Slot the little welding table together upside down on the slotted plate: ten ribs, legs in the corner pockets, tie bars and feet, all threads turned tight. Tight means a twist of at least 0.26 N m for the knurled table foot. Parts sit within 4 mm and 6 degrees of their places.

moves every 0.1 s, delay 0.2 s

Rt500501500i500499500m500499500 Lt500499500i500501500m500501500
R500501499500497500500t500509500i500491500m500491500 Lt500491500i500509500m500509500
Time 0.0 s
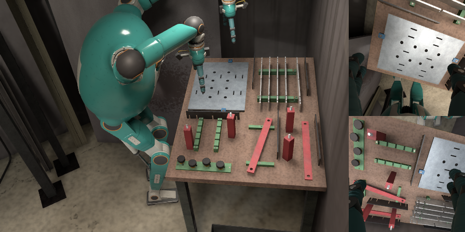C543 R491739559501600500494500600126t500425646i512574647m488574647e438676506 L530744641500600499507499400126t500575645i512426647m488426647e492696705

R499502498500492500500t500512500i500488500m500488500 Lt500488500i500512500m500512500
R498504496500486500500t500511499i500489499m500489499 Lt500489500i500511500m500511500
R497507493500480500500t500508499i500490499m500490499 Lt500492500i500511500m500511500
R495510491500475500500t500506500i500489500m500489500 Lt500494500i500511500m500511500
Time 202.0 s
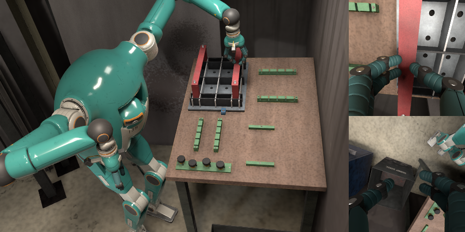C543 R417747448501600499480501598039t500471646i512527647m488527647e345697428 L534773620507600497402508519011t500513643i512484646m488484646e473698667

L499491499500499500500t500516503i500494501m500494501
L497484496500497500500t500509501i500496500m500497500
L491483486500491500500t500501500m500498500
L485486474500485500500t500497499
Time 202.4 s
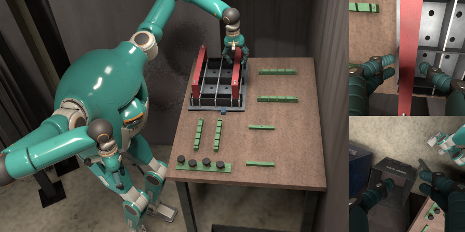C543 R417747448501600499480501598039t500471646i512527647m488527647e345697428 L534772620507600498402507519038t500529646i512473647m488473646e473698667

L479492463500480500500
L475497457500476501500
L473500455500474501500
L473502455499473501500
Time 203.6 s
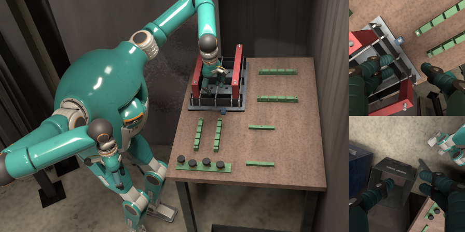C543 R417747448501600499480501598039t500471646i512527647m488527647e345696428 L502769571503600503431504428043t500531645i512471647m488471646e500701643

L473511456499474501500e522502445
Re500500500 L474512455498474501500
L474512456498474501500
L473514457499474501500
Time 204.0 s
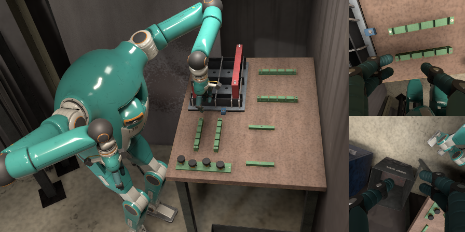C543 R417747448501600499480501598039t500471646i512527647m488527647e345696428 L491773554502600503459503409043t500531645i512471647m488471646e512703620

L473514456499474500500
L473516457498474500500e500510444
L474517458498475500500e496510447
L475519459499476500500e492513448
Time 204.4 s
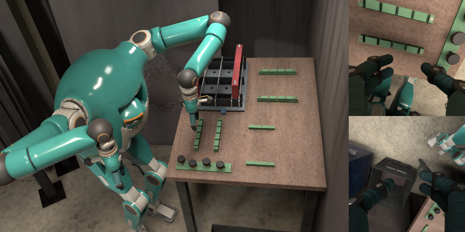C543 R417747448501600499480501598039t500471646i512527647m488527647e345697428 L477780533500600502502502400043t500531645i512471647m488471646e515707595

L477522463499478500500e490516454
L481523469499481500500
L487521479499487500500
L493517489499493500500
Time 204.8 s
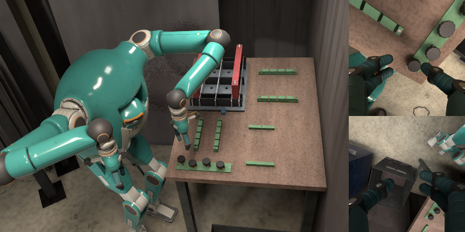C543 R417747448501600499480501598039t500471646i512527647m488527647e345696428 L466788516500600501537501407043t500531645i512471647m488471646e512713572

L497510496
hold
L500500500
hold
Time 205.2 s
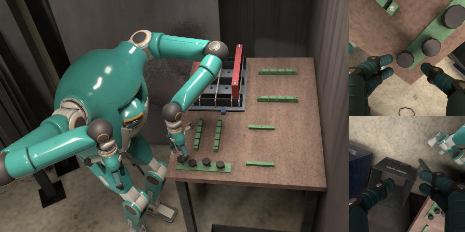C543 R417747448501600499480501598039t500471646i512527647m488527647e345696428 L462796509500600500549500413043t500531645i512471647m488471646e509718564

L500501501
L500505501
L499510502
L499512501
L500512500
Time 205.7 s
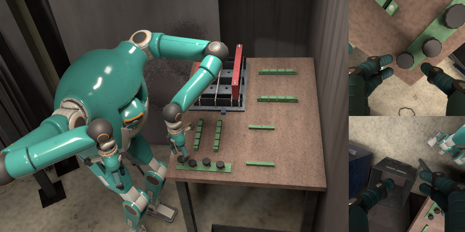C543 R417747448501600499480501598039t500471646i512527647m488527647e345696428 L462797510500600500548500413043t500531645i512471647m488471646e509719565

L500510500
L500508500
hold
hold
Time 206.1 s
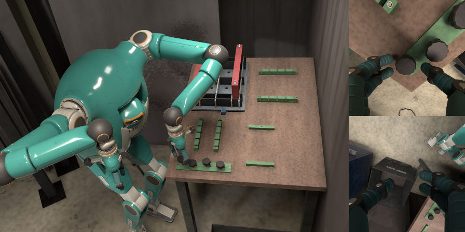C543 R417747448501600499480501598039t500471646i512527647m488527647e345696428 L462802510500600500548500413043t500531645i512471647m488471646e509722564

L500500500t500496500i500504500m500504500
Li500505500m500505500
Lt500496500i500505500m500505500
Lt500496500i500505500m500505500
Lt500496500i500505500m500505500
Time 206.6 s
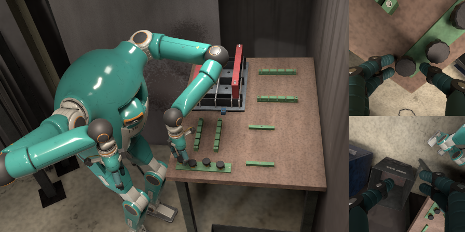C543 R417747448501600499480501598039t500471646i512527647m488527647e345696428 L462803510500600500548500412037t500528645i512473647m488474646e509723564

Lt500496500i500505500m500505500
Lt500496500i500505500m500505500
Lt500499500i500501500m500501500
Lt500487496i500510497m500510497
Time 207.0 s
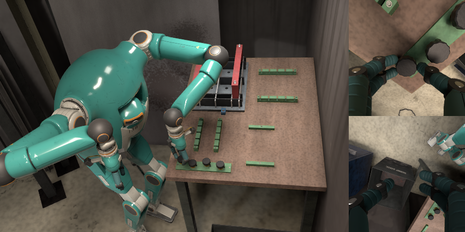C543 R417747448501600499480501598039t500471646i512527647m488527647e345696428 L462803510500600500548500413027t500524645i512479647m488479647e509723564

Lt500475489i500519492m500520492
Lt500467483i500526488m500526488
L500496500m500526488
L500491500i500526488m500527488
L500485500
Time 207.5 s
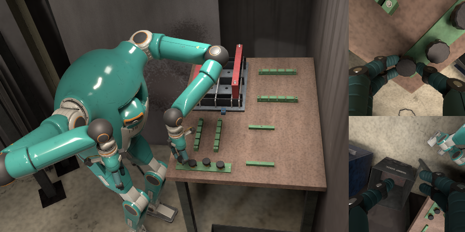C543 R417747448501600499480501598039t500471646i512527647m488527647e345696428 L462803510500600500548500413023t500521645i512481646m488480646e509723564

L500482500
L500488500
L500496500
hold
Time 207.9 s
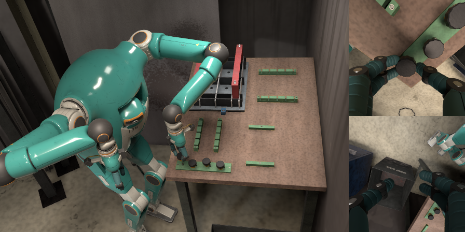C543 R417747448501600499480501598039t500471646i512527647m488527647e345696428 L462798510500600500548500413023t500521644i512481646m488481646e509719565

hold
L503492505500496500500
L507484513500491500500
L513480524500484500500e509482527
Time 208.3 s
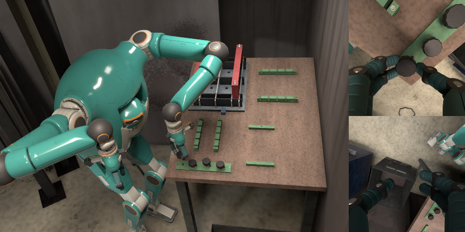C543 R417747448501600499480501598039t500471646i512527647m488527647e345696428 L462796510500600500549500413023t500521644i512481646m488481646e509719565

L517479533500477500500
L521479541500471500500
L523480544500469500500
L523483546500468500500
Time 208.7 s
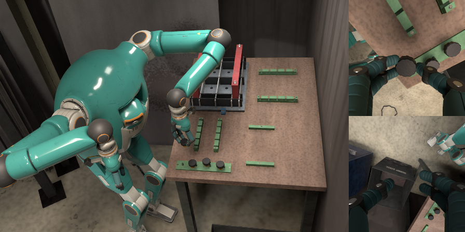C543 R417747448501600499480501598039t500471646i512527647m488527647e345698428 L468787522500600499572500430023t500521644i512481646m488481646e513712576

L523485546500467500500e497484561
L524486546501467500500e492484562
L524485546501468500500e486486561
L524487546501468500500e481489561
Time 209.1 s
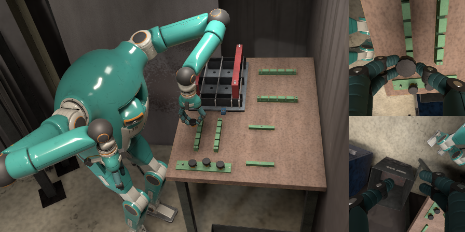C543 R417747448501600499480501598039t500471646i512527647m488527647e345697428 L479779541500600499596499473023t500521644i512481646m488481646e515706602

Re500498501 L524487546500467500500
L524488547500467500500
L524488548501467500500
L525487547501467500500
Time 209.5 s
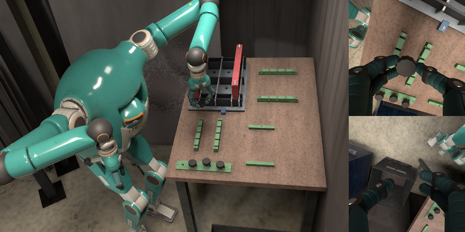C543 R417747448501600499480501598039t500471646i512527647m488527647e345696428 L489774559500600499599500516023t500521644i512481646m488481646e507701630

L525489547500467500500
L524490547500467500500
L524490548501467500500
L524490547501467500500
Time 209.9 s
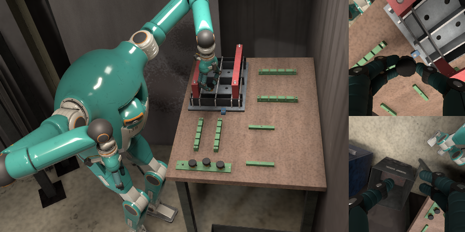C543 R417747448501600499480501598039t500471646i512527647m488527647e345697428 L502769582500600498575501567023t500521644i512481646m488481646e491699653

L524491547500467500500
L524491548500466500500e471502517
L524491548500466500500
L525492547501467499500
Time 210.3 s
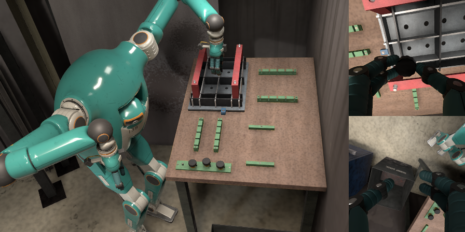C543 R417747448501600499480501598039t500471646i512527647m488527647e345697428 L513765602500600498532502595023t500521644i512481646m488481646e476698665

L524494547501467500500
L524494547500467500500
L524495548500466500500e493501503
L524496548501466500500e498502501
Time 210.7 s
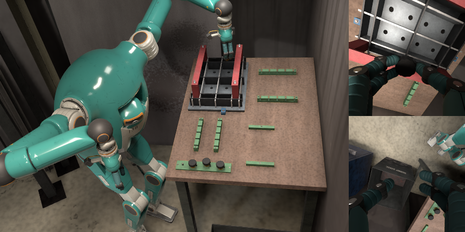C543 R417747448501600499480501598039t500471646i512527647m488527647e345696428 L523762620500600498488502599023t500521644i512481646m488481646e467698670

L524498546501467500500e502500499
L523501544500469500500e505499498
L521504539500472499500e505500498
L515508529501480499500
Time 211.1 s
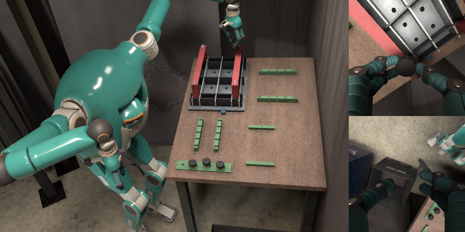C543 R417747448501600499480501598039t500471646i512527647m488527647e345697428 L534760641500600498441501580023t500521644i512481646m488481646e465699671

L509510517501488500500
L504507507
hold
L499499500500500499500
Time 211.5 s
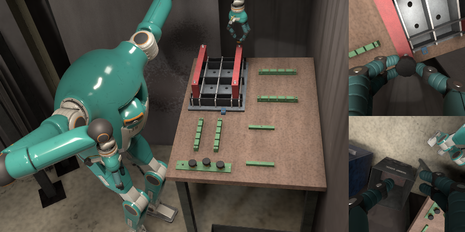C543 R417747448501600499480501598039t500471646i512527647m488527647e345697428 L542764654500600498418501557023t500521644i512481646m488481646e468699670

L499499500
hold
hold
hold
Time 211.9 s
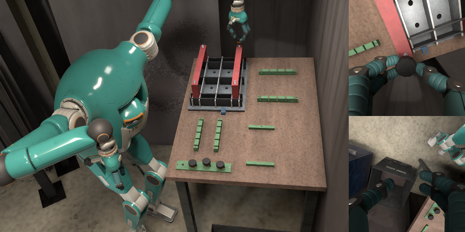C543 R417747448501600499480501598039t500471646i512527647m488527647e345697428 L541764654501600498418502557023t500521644i512481646m488481646e468699670

L501500499
L501500498
hold
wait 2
L499501500500498500500
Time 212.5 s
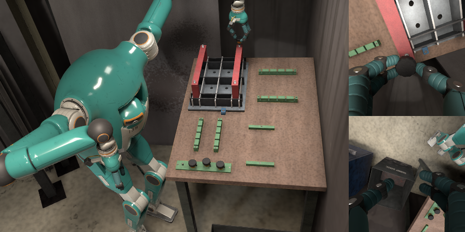C543 R417747448501600499480501598039t500471646i512527647m488527647e345697428 L542764653501600498418502557023t500521644i512481646m488481646e468699669

L499503500501495500500
L500505500501494501500
L500506500500494501500
L500506501500496500500
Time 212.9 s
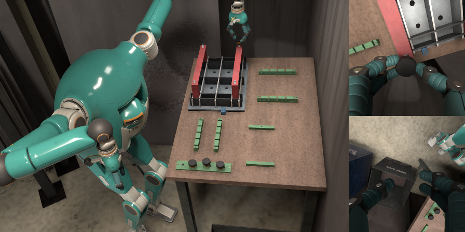C543 R417747448501600499480501598039t500471646i512527647m488527647e345697428 L541765654501600499415501553023t500521644i512481646m488481646e468698669

L500505501
L499505500
L499506500
L500506500
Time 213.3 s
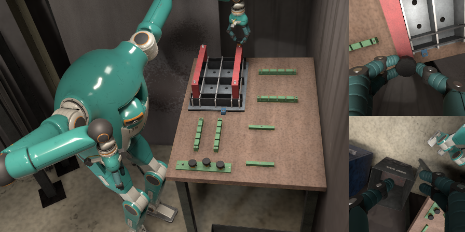C543 R417747448501600499480501598039t500471646i512527647m488527647e345697428 L542767654501600499413501549023t500521644i512481646m488481646e469698669

L500503500
L500500500
hold
hold
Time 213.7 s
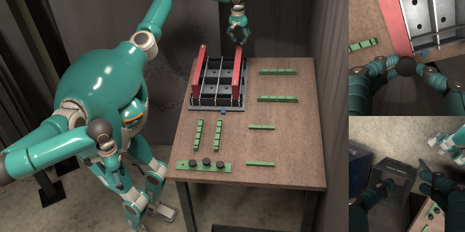C543 R417747448501600499480501598039t500471646i512527647m488527647e345697428 L541768654501600499413501549023t500521644i512481646m488481646e469698669

hold
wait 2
L500500500500523500500
L500500500500546501500
L501500500500555501500
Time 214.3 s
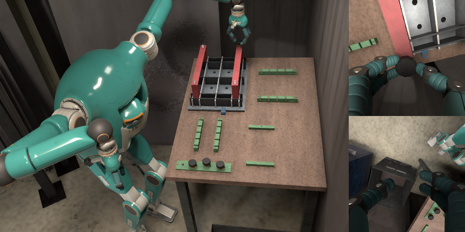C543 R417747448501600499480501598039t500471646i512527647m488527647e345697428 L542768654501600499415501553023t500521644i512481646m488481646e469698669

L501500500500555501500e500504501
L500500500500556500500
L500500499500556500500
L500500500501555501500
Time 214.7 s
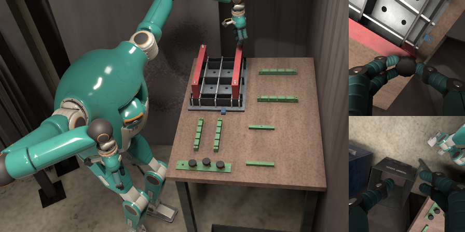C543 R417747448501600499480501598039t500471646i512527647m488527647e345697428 L542768654500600499480501598023t500521644i512481646m488481646e469699669

L500500499501555501500
L501500499500556500500e500503501
L500500499500556500500
L500500500500556500500
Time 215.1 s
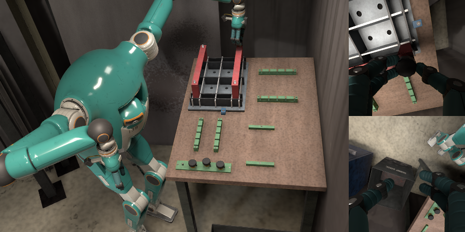C543 R417747448501600499480501598039t500471646i512527647m488527647e345697428 L542768653500600499559500581023t500521644i512481646m488481646e469699669

L500500500500556501500
L500500500500556501500e500503501
L500500499500556500500
L499500499500555500500
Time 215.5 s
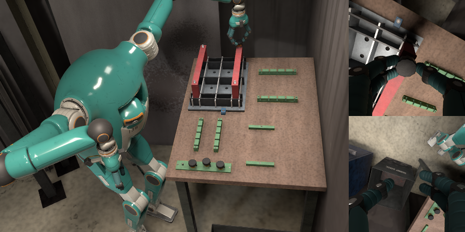C543 R417747448501600499480501598039t500471646i512527647m488527647e345696428 L542768653500600499600500510023t500521644i512481646m488481646e469699669

L499500500500556500500
L499500500500556500500
L500500500500556500500e499504501
L500500500500556500500
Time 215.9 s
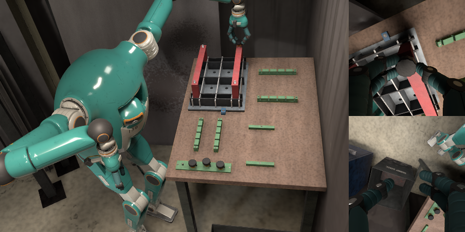C543 R417747448501600499480501598039t500471646i512527647m488527647e345696428 L542768653500600499574499433023t500521644i512481646m488481646e469700670

L499500500500555500500
L499500500500555500500
L500500500500556501500e500503501
L500500500500556501500
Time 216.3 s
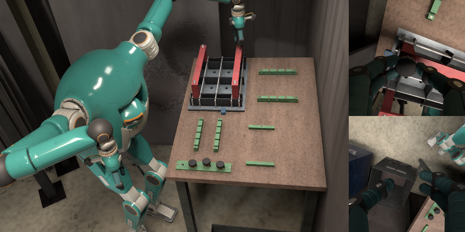C543 R417747448501600499480501598039t500471646i512527647m488527647e345697428 L541769653501600499500499400023t500521644i512481646m488481646e469701670

L500500500500555500500
L499500500500556500500
L499500500500556501500t500476489i500520492m500521491e500503501
L500500500500556501500t500491497i500507498m500508498
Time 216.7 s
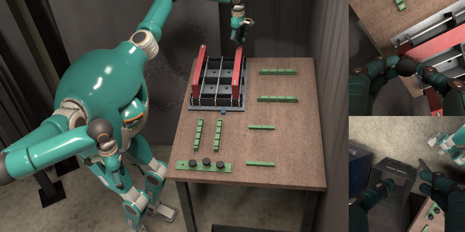C543 R417747448501600499480501598039t500471646i512527647m488527647e345697428 L542769653501600500426500433023t500521644i512481646m488481646e469701670

L501501501499552501500t500501500i500499500m500499500
L500500501500531501500t500502500i500498500m500498500
L499500500500506500500t500503500i500497500m500497500
L500501499500478500500t500503500i500497500m500497500
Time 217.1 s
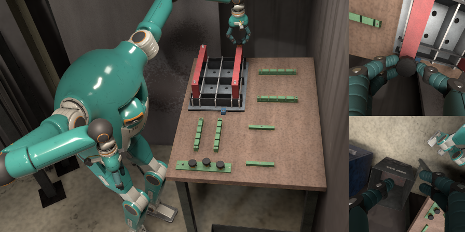C543 R417747448501600499480501598039t500471646i512527647m488527647e345696428 L542769654500600499400500504027t500523645i512479646m488479646e469702670

L500501499500456500500t500502500e500501500
L500500500500446500500t500500499m500498500
L500499500500444499500t500499500m500499500
L500500500500445499500t500501500i500498500m500498500
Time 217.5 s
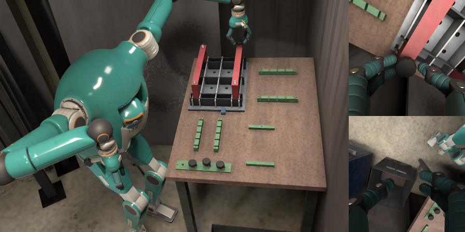C543 R417747448501600499480501598039t500471646i512527647m488527647e345696428 L541769653500600499407500463033t500526645i512476646m488476646e469702670

L500501500500445500500t500502501e500501500
L500500500500445500500
L501499499500444499500
L500500499500444499500
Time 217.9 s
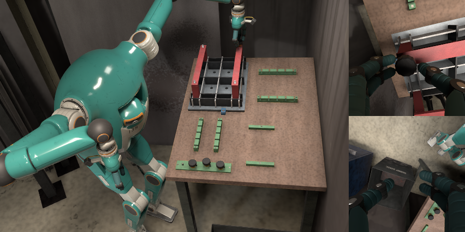C543 R417747448501600499480501598039t500471646i512527647m488527647e345697428 L541769653500600499465499406035t500526645i512474646m488474647e469701670

L500500500500445500500
L501500500500445500500e501501500
L501500500500445500500
L500500500500445500500
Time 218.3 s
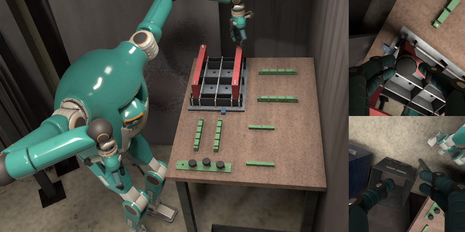C543 R417747448501600499480501598039t500471646i512527647m488527647e345697428 L542769653501600499546499411036t500527645i512474646m488474647e469700670

L500501501500444500500
L500500500500445499500e500501500
L500500500500445499500
L500500500500445500500
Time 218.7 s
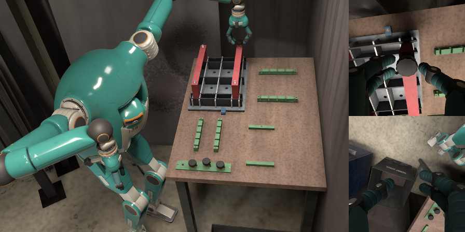C543 R417747448501600499480501598039t500471646i512527647m488527647e345696428 L542769653500600499593499464036t500527645i512474646m488474647e469700669

L501499501500444500500
L501500501500444500500e501500500
L500500500500444500500
L500500500500445500500
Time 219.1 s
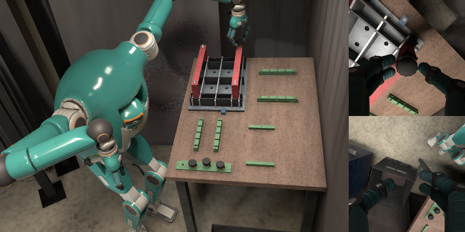C543 R417747448501600499480501598039t500471646i512527647m488527647e345697428 L542769653501600499589500545036t500527645i512474646m488474647e469699669

L499501500500445500500
L500500500500444499500e499501501
L499500500500444500500
L499500500500445500500
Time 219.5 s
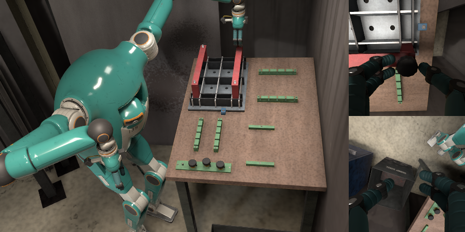C543 R417747448501600499480501598039t500471646i512527647m488527647e345696428 L542769653501600499516501599036t500527645i512474646m488474647e469699669

L499500501500445500500
L500500500500445500500
L500500500500448500500e500501500
L500500500500467500500
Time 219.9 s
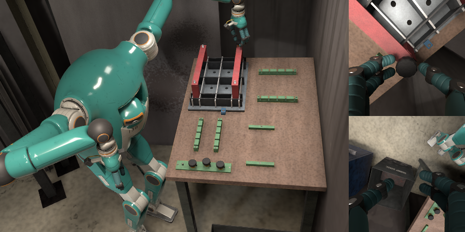C543 R417747448501600499480501598039t500471646i512527647m488527647e345696428 L542769654500600499438501579036t500527645i512474646m488474647e469698669

hold
hold
L500500500500500500500t500496500i500504500m500504500
Lm500505500
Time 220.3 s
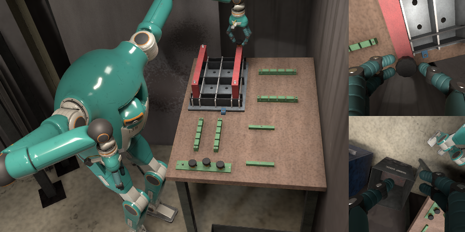C543 R417747448501600499480501598039t500471646i512527647m488527647e345697428 L542769654500600499413501549036t500527645i512474646m488474647e469698669

Lt500496500i500504500m500505500
Lm500502500
Lt500487496i500509497m500509497
Lt500483494i500512496m500512496
Lt500487495i500509497m500510497
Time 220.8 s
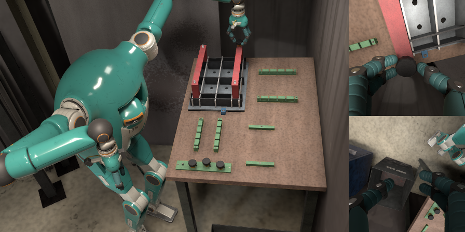C543 R417747448501600499480501598039t500471646i512527647m488527647e345697428 L542769654500600499413501549029t500524645i512478646m488478647e469698669

Lt500486495i500510497m500511497
Lt500485494i500511497m500512496
hold
Lt500483494i500513497m500514496
Li500513496
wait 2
L499500501t500485494i500511496m500512496
Lt500486495i500510497
Lm500511496
hold
